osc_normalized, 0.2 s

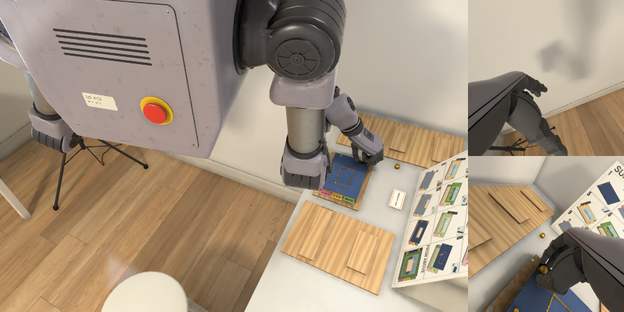R 425 -406 783, -1 1 -100, 2 -100 -1, 20, tips 14 29 124, 22 64 125, 5 64 125, -11 40 65, -27 38 58. L 487 386 893, 0 0 -100, -100 0 0, 96, tips 15 12 123, 26 -105 124, 5 -106 125, -16 -106 122, -40 -102 103. Base. Camera -405 -270 1619, 65 23 -73, 29 -96 -5

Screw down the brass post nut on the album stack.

[-0.002, 0.000, -0.001, 0.002, -0.001, 0.625, 0.59, 0.006, 0.002, 0.006, 0.000, 0.000, 0.000, 0.000, 0.000, 0.000, 0.000, 0.000, 0.000, 0.002, 0.000, 0.006, 0.000, 0.000, 0.000, 0.000, 0.000, 0.000, -1.00, 0.000, 0.000, 0.000, 0.000, 0.000, 0.000, 0.000, 0.000, 0.000, 0.000, 0.000, 0.000, 0.000, 0.000, 0.000, 0.000, 0.000, 0.000]
